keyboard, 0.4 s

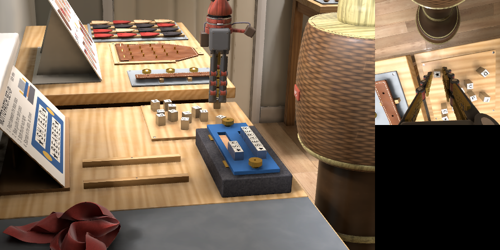R 85 513 1567, 0 100 0, 4 0 -100, 28. Camera 555, 1 36 93, 100 -1 0

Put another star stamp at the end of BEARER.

> f2 x15
